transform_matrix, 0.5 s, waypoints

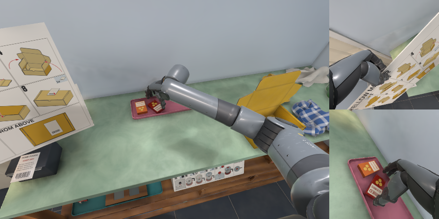R 671 -76 871, 4 0 -100, 83 55 4, 82, tips 17 -2 124, 28 96 125, 6 96 125, -17 96 121. L 472 366 1264, -28 8 -96, -93 -26 26, 0, tips 17 -39 123, 24 -53 124, 6 -51 124, -13 -51 121. Base. Camera 128 -15 1394, 67 -13 -73, -19 -98 0
right matrix: -0.551 0.833 0.044 0.671 0.834 0.551 0.003 -0.076 -0.022 0.038 -0.999 0.871; gripper: 0.082; thumb: 0.017 -0.002 0.124; index: 0.028 0.096 0.125; middle: 0.006 0.096 0.125; ring: -0.017 0.096 0.121
left matrix: 0.230 -0.931 -0.285 0.472 -0.962 -0.262 0.078 0.366 -0.148 0.256 -0.955 1.264; gripper: 0.000; thumb: 0.017 -0.039 0.123; index: 0.024 -0.053 0.124; middle: 0.006 -0.051 0.124; ring: -0.013 -0.051 0.121
base: 0.000 0.000 0.000

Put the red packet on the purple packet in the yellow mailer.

right matrix: -0.541 0.841 0.030 0.672 0.841 0.541 -0.007 -0.074 -0.023 0.022 -1.000 0.842; gripper: 0.084; thumb: 0.017 -0.003 0.124; index: 0.028 0.097 0.125; middle: 0.006 0.097 0.125; ring: -0.017 0.097 0.121
left matrix: 0.230 -0.930 -0.286 0.472 -0.962 -0.262 0.079 0.366 -0.148 0.257 -0.955 1.264; thumb: 0.021 -0.070 0.107; index: 0.023 -0.036 0.115; middle: 0.006 -0.038 0.116; ring: -0.013 -0.049 0.120
